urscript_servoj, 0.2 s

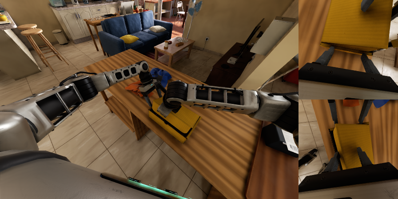R joints 73 19 -93 109 50 -83 29, 415 5 934, 37 8 -93, 84 -46 29, 53. L joints 62 21 -70 57 95 -82 -90, 499 74 882, -25 -45 -86, -87 49 0, 83. Torso joints 479. Base. Head 14 50. Camera 112 19 1348, 63 15 -76, 24 -97 0
servoj([1.2659, 0.3299, -1.6170, 1.8940, 0.8753, -1.4526, 0.4989]) # right
rq_move(131) # right
servoj([1.0801, 0.3616, -1.2287, 0.9937, 1.6541, -1.4244, -1.5744]) # left
rq_move(63) # left
set_torso([0.479])
set_base([0.000, 0.000, 0.0000])
set_head([0.2423, 0.8705])

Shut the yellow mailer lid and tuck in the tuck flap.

servoj([1.2619, 0.2968, -1.6860, 1.8997, 0.7730, -1.4782, 0.5629]) # right
rq_move(133) # right
servoj([1.0694, 0.3501, -1.2423, 0.9754, 1.6351, -1.4076, -1.5787]) # left
rq_move(61) # left
set_base([0.000, 0.000, -0.0003])
set_head([0.2399, 0.8687])
